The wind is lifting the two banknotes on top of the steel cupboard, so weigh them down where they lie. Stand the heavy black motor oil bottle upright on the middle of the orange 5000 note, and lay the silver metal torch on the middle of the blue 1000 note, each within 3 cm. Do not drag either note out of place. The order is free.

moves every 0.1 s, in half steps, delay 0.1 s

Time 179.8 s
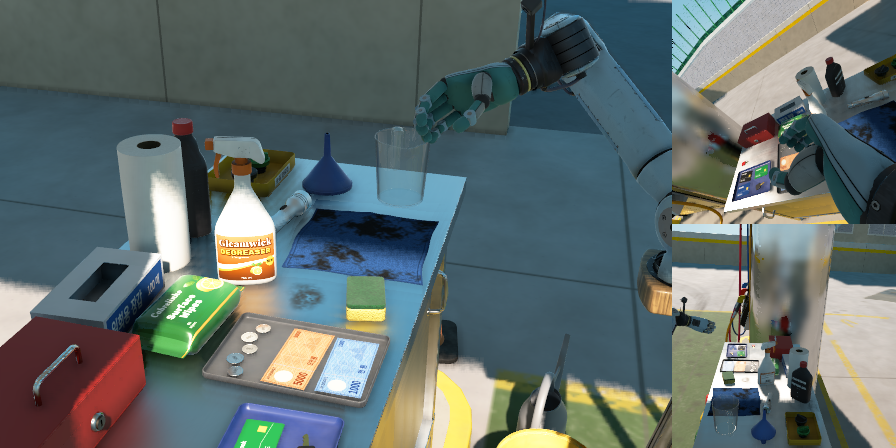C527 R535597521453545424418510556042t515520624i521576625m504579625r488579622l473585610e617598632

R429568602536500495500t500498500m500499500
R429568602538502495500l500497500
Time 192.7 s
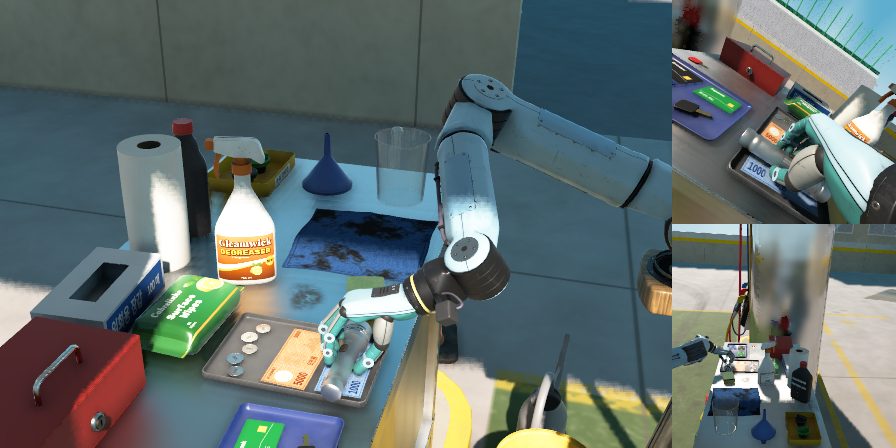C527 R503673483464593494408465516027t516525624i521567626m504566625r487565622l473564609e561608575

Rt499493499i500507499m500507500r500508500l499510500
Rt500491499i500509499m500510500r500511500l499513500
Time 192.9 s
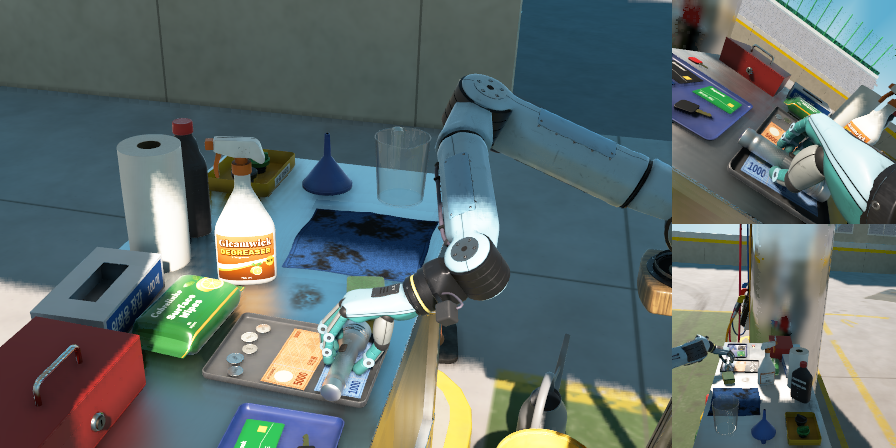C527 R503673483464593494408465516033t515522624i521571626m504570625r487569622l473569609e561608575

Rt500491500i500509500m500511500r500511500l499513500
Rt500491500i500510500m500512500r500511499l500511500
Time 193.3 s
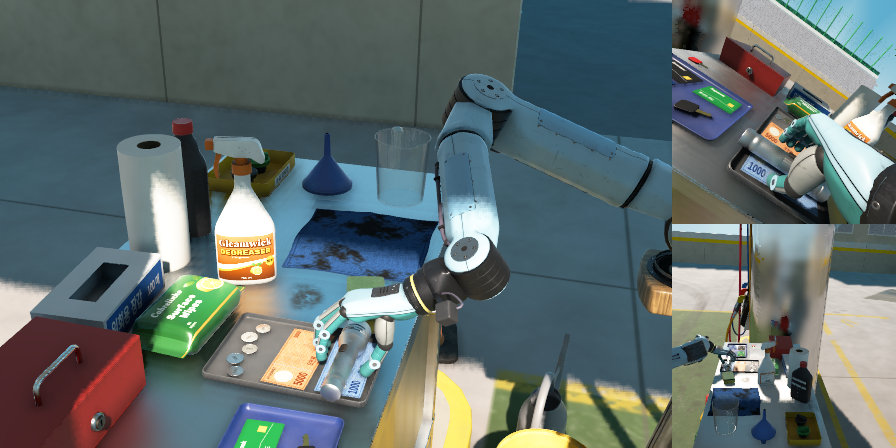C527 R503673483464593494408465516058t515511624i521583625m504584625r487583621l472585609e561608575

Rm500503500r500505500
hold
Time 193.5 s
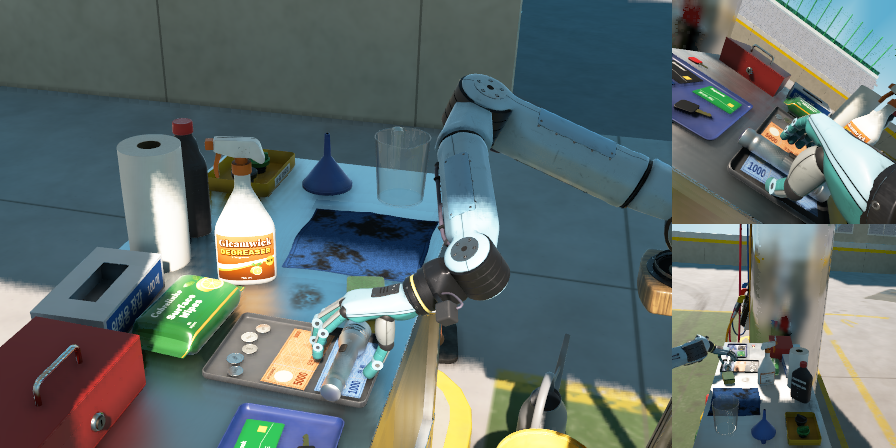C527 R503673483464593494408465516065t515508624i521587625m504588625r487587622l472589609e561608575

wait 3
R502492498t500498501
R502478498
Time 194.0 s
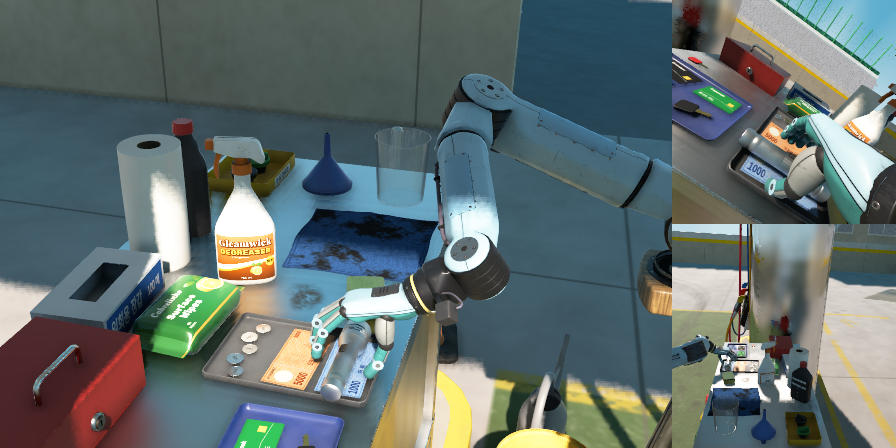C527 R503673483464593494408465516065t515507624i521587625m504587625r487588622l472590609e562608575

R500458502
R498434508e518468513
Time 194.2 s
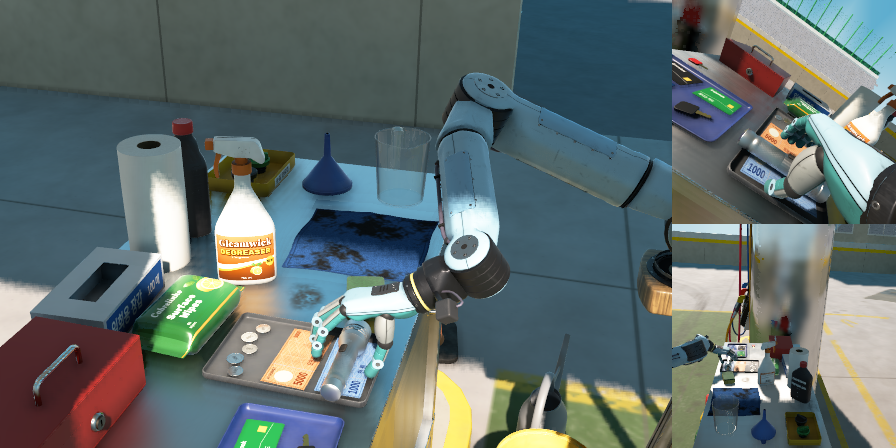C527 R503670482464593494408465516067t515505625i521587625m504587625r487588622l472590609e562607575

R493414520t500501499e527460523
R485396537500500502500e537450535
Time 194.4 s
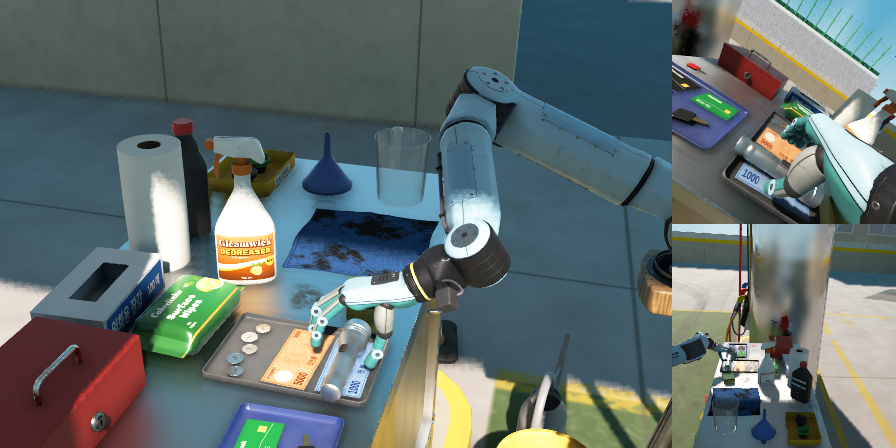C527 R503666483464593494408465516067t515505625i521587625m504587625r487588622l472590609e563605575

R478384553502502502500e548442546
R470378567502502504500e552444552
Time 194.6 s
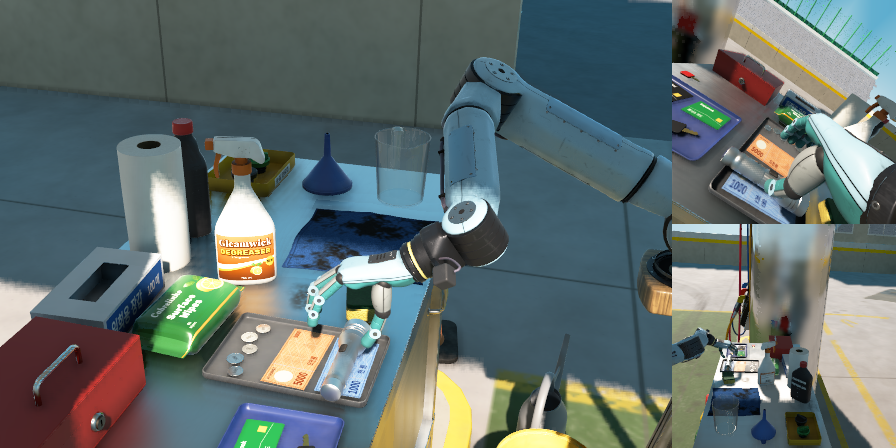C527 R501658486463593494408465516066t515506624i521587625m504587625r487588621l472590609e565602578

R464380577502502504500e556448554
R461382585502502504500e556454554
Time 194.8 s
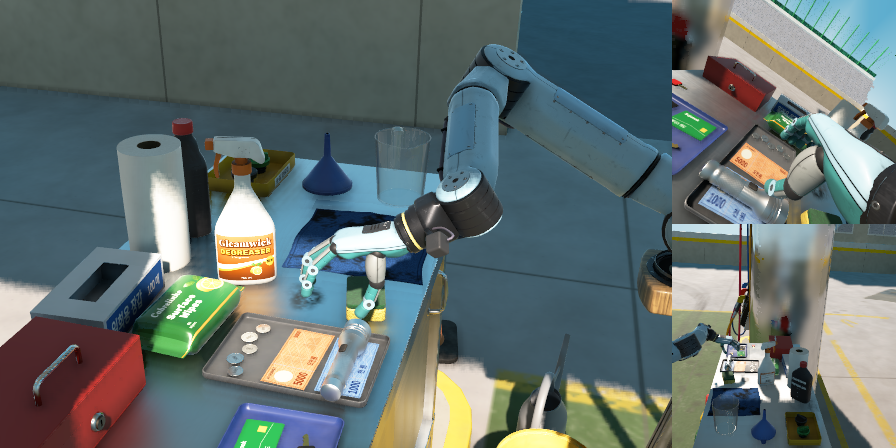C527 R499649491463593495408464517066t515506624i521587625m504587625r487588622l472590609e569597581

R457386591504504504500e554460552
R453388594504504504500e550466546
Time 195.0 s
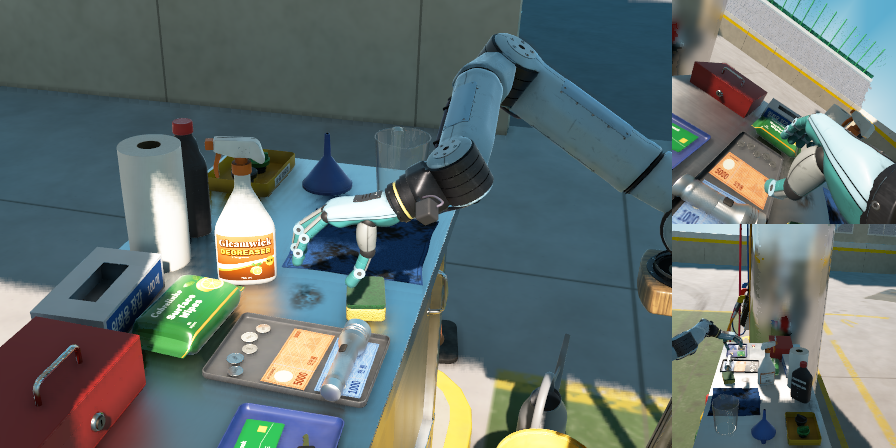C527 R495640498462592496409463517066t515506624i521587625m504587625r487588621l472590609e574593586

R451392594504504504500e545470543
R447394594504504504500e541474537
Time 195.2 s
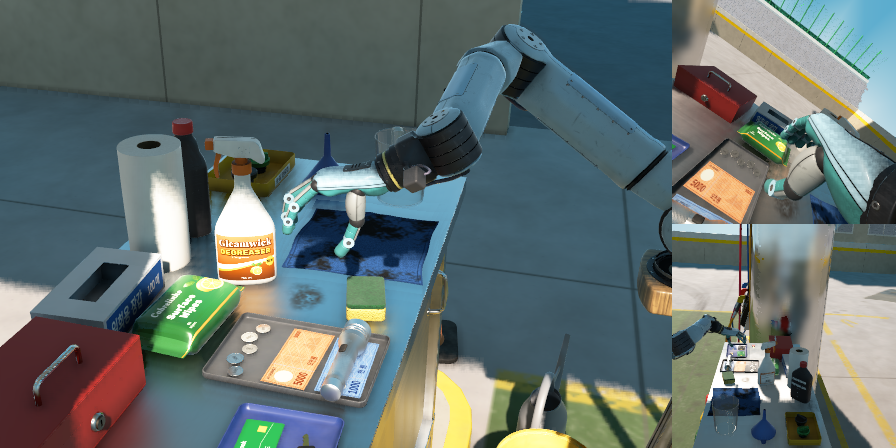C527 R490629507461592498409462518066t515506624i521587625m504587625r487588621l472590609e580589591

R445396596504504506500e537478531
R443398596504504506500e531484525
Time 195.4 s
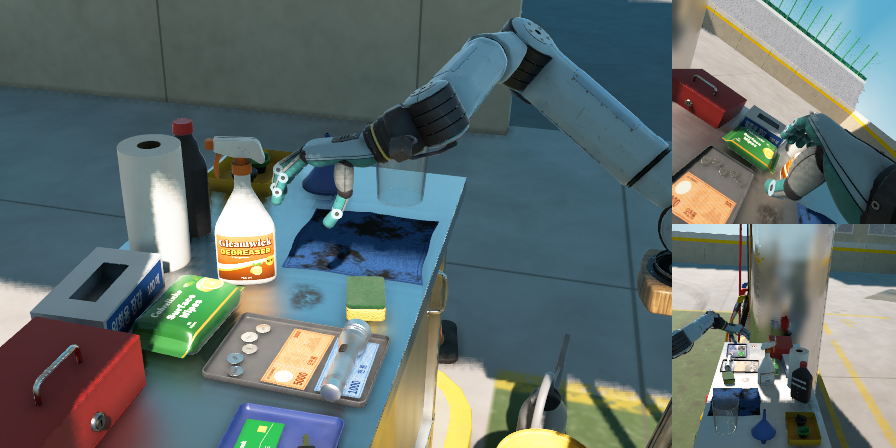C527 R487623513460592499410461518066t515506624i521587625m504587625r487588621l472590609e581588593

R439400598504504506500e525488519
R437402598506504506500e516492513
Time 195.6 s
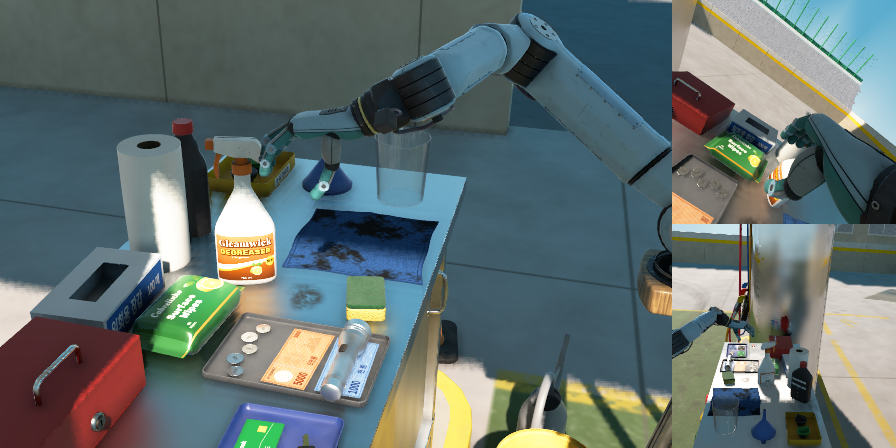C527 R481613522459591501411459519066t515506624i521587625m504587625r487588621l472590609e585586596

R431410602506504506500
R429420604506504506500
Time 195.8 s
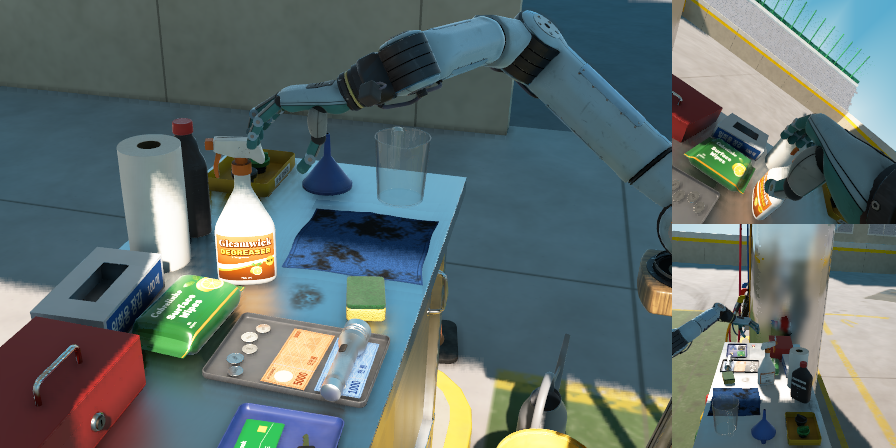C527 R477607529458591502411458519066t515506624i521587625m504587625r487588621l472590609e585586596

R425432606504506506500
R422446613504506506500
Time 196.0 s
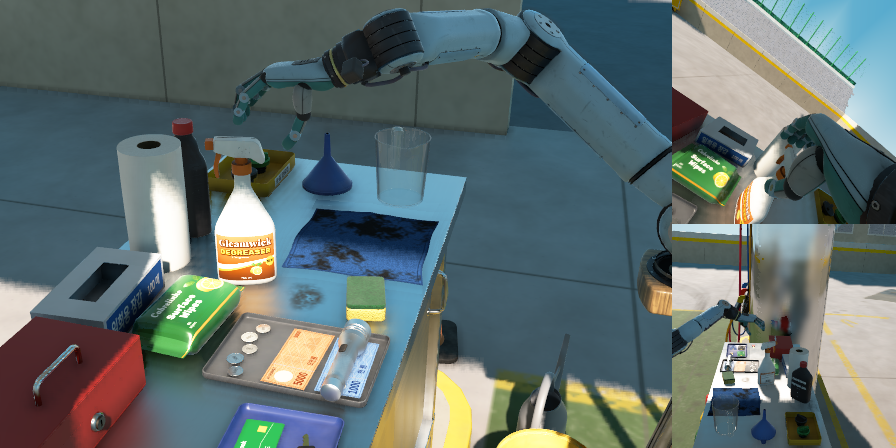C527 R471601537457590504412457519066t515506624i521587625m504587625r487588621l472590609e586586597

R418460617504506506500e480528505
R418478621504504506500
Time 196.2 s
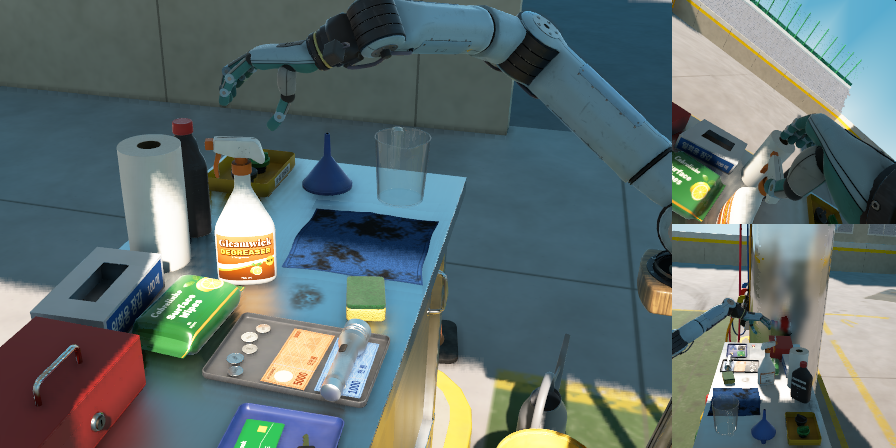C527 R464597546456590506413456520066t515506624i521587625m504587625r487588621l472590609e585586597

R418494623506504506500
R422510625
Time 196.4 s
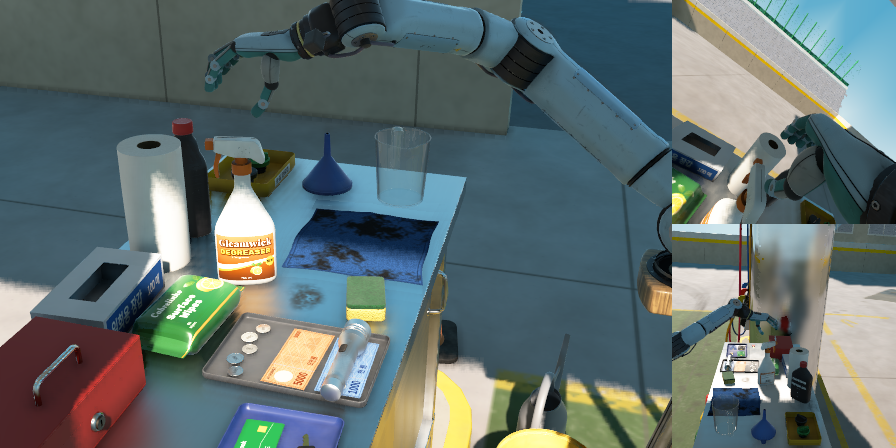C527 R456595558455589507414454521066t515506624i521587625m504587625r487588621l472590609e582591598

R424520627504504506500
R426532626504504506500
